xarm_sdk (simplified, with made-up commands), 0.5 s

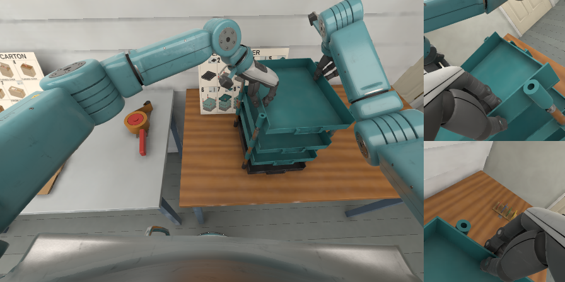R 631 -350 312, 21 12 -97, 13 -99 -9, 0, tips 16 40 124, 25 52 126, 6 53 125. L 495 -129 313, 1 -10 -100, -11 99 -10, 0, tips 15 -40 124, 23 -53 125, 6 -53 125. Base. Camera 114 2 673, 56 2 -83, 3 -100 0
right.set_servo_cartesian([630.7, -350.1, 311.8, -174.8, -12.7, 6.6])
right.set_gripper_position(0)
right.move_thumb(15.8, 39.5, 124.2)
right.move_index(25.2, 52.3, 126.0)
right.move_middle(5.9, 53.1, 124.5)
left.set_servo_cartesian([495.0, -128.9, 312.8, -174.4, -0.2, -173.7])
left.set_gripper_position(0)
left.move_thumb(14.5, -40.4, 124.0)
left.move_index(23.4, -53.4, 125.0)
left.move_middle(6.2, -53.5, 125.0)
base.move(0.0, 0.0, 0.0)

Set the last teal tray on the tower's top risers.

right.set_servo_cartesian([631.4, -350.0, 303.8, -174.8, -13.2, 7.1])
right.move_thumb(17.3, 54.7, 118.5)
right.move_index(21.7, 41.7, 121.8)
right.move_middle(6.0, 48.3, 122.2)
left.set_servo_cartesian([495.2, -129.0, 304.5, -174.5, -0.2, -173.2])
left.move_thumb(16.2, -55.1, 119.0)
left.move_index(21.8, -46.1, 122.0)
left.move_middle(5.7, -47.2, 121.9)
base.move(0.0, -0.2, 0.0)
